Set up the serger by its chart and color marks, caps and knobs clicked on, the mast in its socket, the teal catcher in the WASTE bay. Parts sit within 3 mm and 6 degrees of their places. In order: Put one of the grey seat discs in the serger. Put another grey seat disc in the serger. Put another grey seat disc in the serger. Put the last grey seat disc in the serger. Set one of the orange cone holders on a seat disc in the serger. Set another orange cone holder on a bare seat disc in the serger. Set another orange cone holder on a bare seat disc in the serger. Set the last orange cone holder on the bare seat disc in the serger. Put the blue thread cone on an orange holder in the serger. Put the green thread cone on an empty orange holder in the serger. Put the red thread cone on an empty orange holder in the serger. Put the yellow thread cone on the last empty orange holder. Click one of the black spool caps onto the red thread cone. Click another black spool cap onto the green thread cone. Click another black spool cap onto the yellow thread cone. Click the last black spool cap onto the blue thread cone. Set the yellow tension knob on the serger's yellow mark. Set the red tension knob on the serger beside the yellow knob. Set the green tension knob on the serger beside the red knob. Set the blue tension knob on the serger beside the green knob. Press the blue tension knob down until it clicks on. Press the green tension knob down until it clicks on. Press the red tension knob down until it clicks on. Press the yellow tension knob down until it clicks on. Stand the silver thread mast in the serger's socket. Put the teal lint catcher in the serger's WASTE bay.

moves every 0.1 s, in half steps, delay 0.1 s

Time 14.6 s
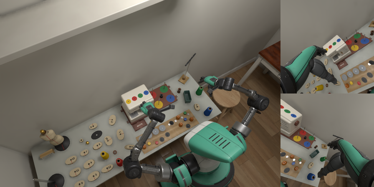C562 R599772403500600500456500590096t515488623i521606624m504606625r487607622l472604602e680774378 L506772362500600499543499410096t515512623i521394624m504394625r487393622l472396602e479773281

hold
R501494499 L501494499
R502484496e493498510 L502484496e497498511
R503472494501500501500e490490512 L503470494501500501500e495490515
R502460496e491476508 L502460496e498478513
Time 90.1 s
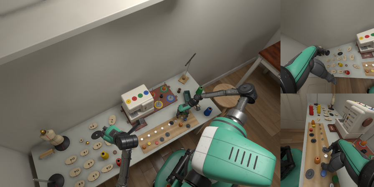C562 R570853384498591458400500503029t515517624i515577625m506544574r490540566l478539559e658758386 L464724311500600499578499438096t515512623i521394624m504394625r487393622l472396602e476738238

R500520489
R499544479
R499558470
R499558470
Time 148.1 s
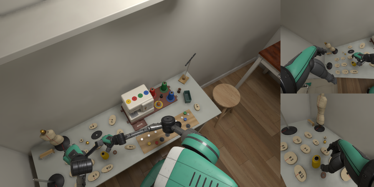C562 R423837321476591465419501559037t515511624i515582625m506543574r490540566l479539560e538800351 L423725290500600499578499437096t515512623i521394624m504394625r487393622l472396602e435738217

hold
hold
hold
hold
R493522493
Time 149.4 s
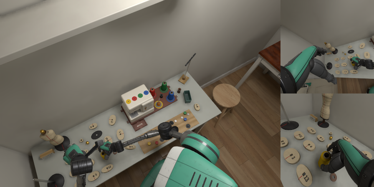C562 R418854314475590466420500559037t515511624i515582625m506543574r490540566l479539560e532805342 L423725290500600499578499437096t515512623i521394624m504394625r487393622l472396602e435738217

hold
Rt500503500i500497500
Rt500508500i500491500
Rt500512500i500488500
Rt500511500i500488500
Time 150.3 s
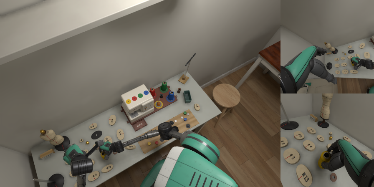C562 R418854314475590466420500559023t515520625i514572626m506543574r490540566l479539560e532805342 L423724290500600499578499437096t515512623i521394624m504394625r487393622l472396602e435738217

R501496499i503483495m500500497r500500497
R504476502t502521495i503481495m500500497r500500497l501501497
R508454509i502481495m500500497r500500497
R523436525500498500500m500500497r500500497l500500498
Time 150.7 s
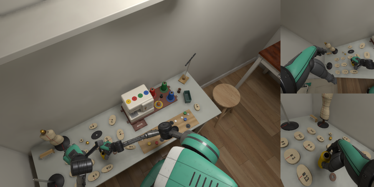C562 R419851314475590466420500559022t515520624i516570625m506544569r490540562l479539556e533805342 L423725290500600499578499437096t515512623i521394624m504394625r487393622l472396602e435738217

R541426541500496500500m500500497r500500497l500500498
R555428555500494500500e551476562
R562434563499494499500m500500497r500501498l500501498e558472564
R565442565499492499500e563472558
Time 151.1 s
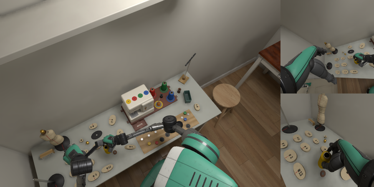C562 R426838322475591466418499558021t515521624i515570625m506544566r490540559l479540553e540802352 L423725290500600499578499437096t515512623i521394624m504394625r487393622l472396602e435738217

R566446564499492499500e568472554
R567448566499492499500m500501498r499501499l500501499
R567450568499492499500
R569450570500490500500
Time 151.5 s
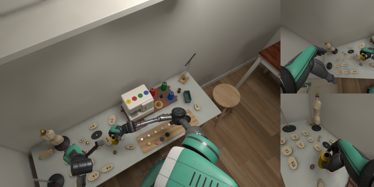C562 R442825337478591464415500553022t515521624i515570625m506544563r490541557l479541552e554796364 L423725290500600499578499437096t515512623i521394624m504394625r487393622l472396602e435738217

R570452568500490500500m500501500r500501499l500501499
R570454568499492499500
R569454570499494499500
R567454568499494499500
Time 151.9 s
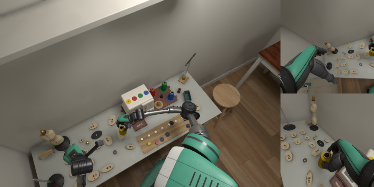C562 R457815352480591463412500547022t515521624i515570625m506545563r490542556l478542551e570789371 L423725290500600499578499437096t515512623i521394624m504394625r487393622l472396602e435738217

R563456564500494500500
R551464551e554464507
R537474536
R521486519499500499500
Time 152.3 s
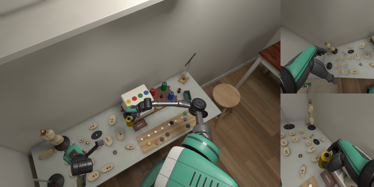C562 R469807365481591462411499545022t515521624i515570625m506545563r490542556l478542551e584781373 L423724290500600499578499437096t515512623i521394624m504394625r487393622l472396602e435738217

R505496506
hold
hold
hold
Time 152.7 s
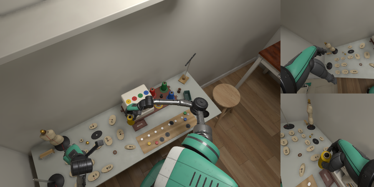C562 R471806366481590462410500545022t515521624i515570625m506545563r490542556l478542551e586779373 L423725290500600499578499437096t515512623i521394624m504394625r487393622l472396602e435738217

hold
R501500499
hold
R503500500
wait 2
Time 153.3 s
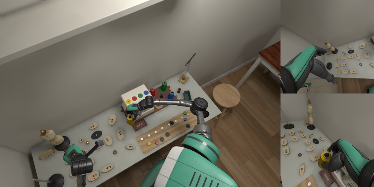C562 R471806366481590462410500545022t515521624i515570625m506545563r490542556l478542551e586779373 L423725290500600499578499437096t515512623i521394624m504394625r487393622l472396602e435738217

hold
B499498500
B497493500
B494486501
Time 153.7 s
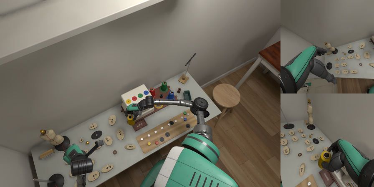C562 R471806366481591462410500545022t515521624i515570625m506545563r490542556l478542551e587779374 L423725290500600499578499437096t515512623i521394624m504394625r487393622l472396602e435738217

B491478501
B488470501
B485464502
B483460502
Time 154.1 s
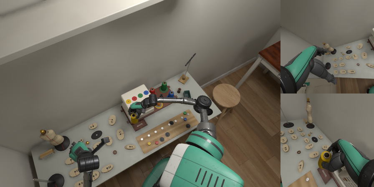C562 R477807369482591462410500544022t515521624i515570625m506545563r490542556l478542551e595779378 L429725293501600500578499437096t515512623i521394624m504394625r487393622l472396602e444738221

B482457502
B482455502
B482455502
B482456502
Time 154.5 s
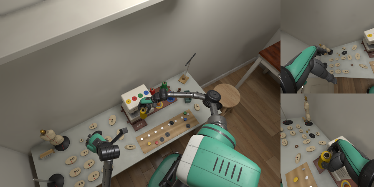C562 R496806380482591462410500544022t515521624i515570625m506545563r490542556l478542551e611779388 L449725303500600499578499438096t515512623i521394624m504394625r487393622l472396602e461738230

B482458502
R499498499 B484462502
B486467501
B489473501
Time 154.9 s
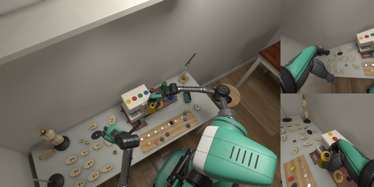C562 R513806389482590461410500543022t515521624i515570625m506545563r490542556l478542551e628779398 L467724312500600499578499438096t515512623i521394624m504394625r487393622l472396602e479738239

B492480501
B495488501
hold
Rt501520496r500501499
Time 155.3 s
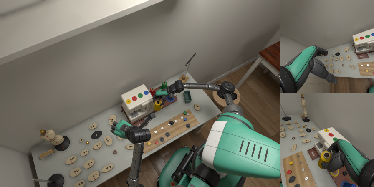C562 R521806394482590461410500543022t515521624i515570625m506545563r490542556l478542551e636779403 L475724317500600499579499438096t515512623i521394624m504394625r487393622l472396602e487738244

hold
hold
hold
R504498504
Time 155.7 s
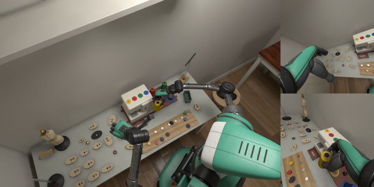C562 R520806393482591462410500543022t514521624i515570625m506545563r490543555l478542551e636779403 L474725316500600499579499438096t515512623i521394624m504394625r487393622l472396602e487738244

R514498515
R522500529
R534502548500498500500
R539504565500496500500
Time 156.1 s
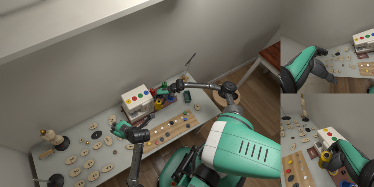C562 R523807397482591462410500543022t514521624i515570625m506545563r490543555l478542551e639778403 L475725316500600499579499438096t515512623i521394624m504394625r487393622l472396602e488738244

R530510579500494500500
R512518582500494500500
R495528576500494500500
R487536565
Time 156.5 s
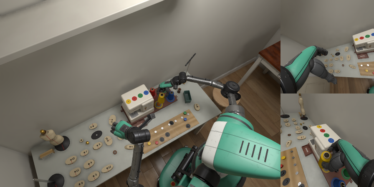C562 R529809413483590461408500539022t514521624i515570625m506545563r490543555l478542551e641777402 L475724316500600499579499438096t515512623i521394624m504394625r487393622l472396602e487738244

R488538542500498500500
R492534521
R498520507
hold
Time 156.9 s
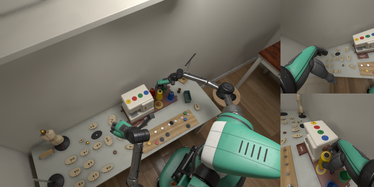C562 R526817423484590460407500537022t514521624i515570625m506545563r490543555l478542551e635781402 L474725316500600499579499438096t515512623i521394624m504394625r487393622l472396602e487738244

hold
hold
hold
hold
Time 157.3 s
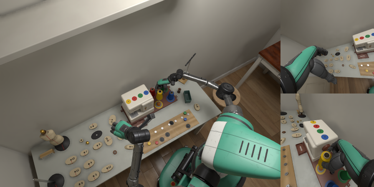C562 R527818423484590460407500538022t514521624i515570625m506545563r490543555l478542551e635782402 L475725316500600499579499438096t515512623i521394624m504394625r487393622l472396602e487738244

R500514497501500501500
R500530494
R503548494
R501558499
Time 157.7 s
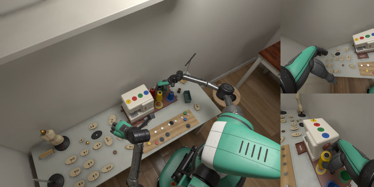C562 R526822422483590461407499538022t514521624i515570625m506545563r490543555l478542551e636783402 L475725316500600499579499438096t515512623i521394624m504394625r487393622l472396602e487738244

R499568499
R499570499501500499500
R501562499e495514494
R501550499
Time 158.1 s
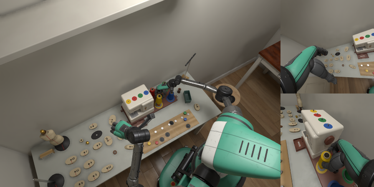C562 R526837422484591461407500538022t514521624i515570625m506545563r490543555l478542551e635787400 L475725316500600499579499438096t515512623i521394624m504394625r487393622l472396602e487738244

R500538500
R501534499
R501530499
R500528500
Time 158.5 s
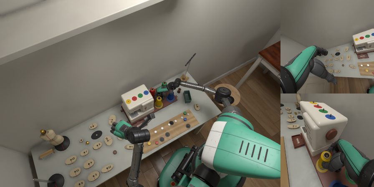C562 R526846422484591461407500538022t514521624i515570625m506545563r490543555l478542551e634790399 L475725316500600499579499438096t515512623i521394624m504394625r487393622l472396602e487737244

R500516500
hold
hold
hold
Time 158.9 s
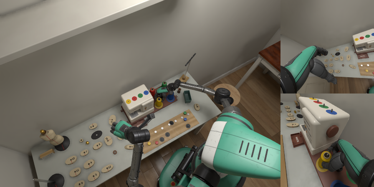C562 R526849422484591461407500538022t514521624i515570625m506545563r490543555l478542551e633792398 L475725316500600499579499438096t515512623i521394624m504394625r487393622l472396602e487737244

Rt501510498i501490498
Rt499500500i500499500
Rt500499500i500501500
Rt500499500i500502500
Rt500499500i500502500
Rt500498500i500502500
Rt501494500i501507500m500499504r500499504l500498503
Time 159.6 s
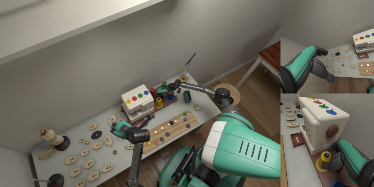C562 R526849422484591461407500538026t514518624i514573625m506545563r490543555l478542551e633792398 L475725316500600499579499438096t515512623i521394624m504394625r487393622l472396602e487737244

Rt501495500m500498507
Rm500498507r500498507l501498506
Rm500500506r500499503l500500504
R501490504m500500504r500500502l500500502
